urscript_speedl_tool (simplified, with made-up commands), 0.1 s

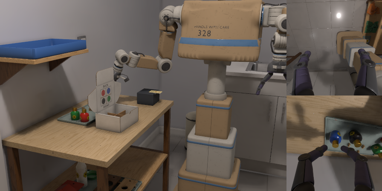R -207 471 1738, -38 92 12, -30 0 -96, 36, tips 0 -27 146, 0 26 147. L 588 357 1300, 0 100 0, -93 0 37, 126, tips 0 75 146, 0 -74 147. Base. Camera 574, 0 27 96, 100 0 0

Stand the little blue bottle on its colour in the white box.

right: speedl(in_tool([-0.039, 0.014, 0.016, -0.03, -0.01, -0.04]), a=5)
right: rq_move(184)
right: set_thumb([0.000, 0.000, 0.000])
right: set_index([0.000, 0.000, 0.000])
left: speedl(in_tool([0.000, 0.000, 0.000, 0.00, 0.00, 0.00]), a=5)
left: rq_move(0)
left: set_thumb([0.000, 0.000, 0.000])
left: set_index([0.000, 0.000, 0.000])
set_base([0.000, 0.000, 0.00])
